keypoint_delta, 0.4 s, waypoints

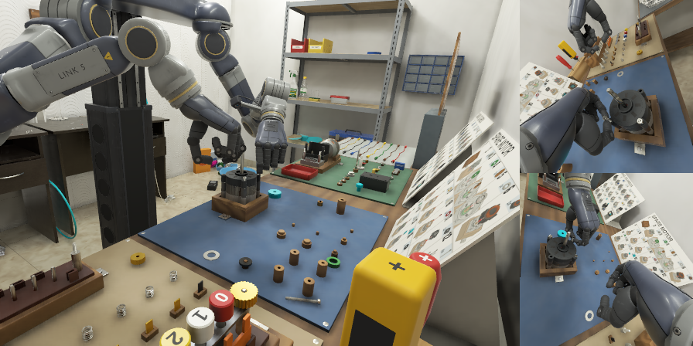R -70 172 538, 0 100 0, 96 0 28, 7, tips 18 31 106, 18 63 107, 6 44 73, -10 41 66, -21 39 59. L 17 237 702, -4 100 -9, 4 9 100, 0, tips 18 -35 106, 19 -53 108, 6 -44 68, -10 -41 61, -21 -40 55. Base. Camera 332, 2 32 95, 100 -6 0

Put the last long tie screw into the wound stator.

R527500470494501508505501493t500499501i500500500m500500501r500500501l500500501 L500500500501501510500499490t500507501i499489499m500500502r500500502l500501503 B500500500
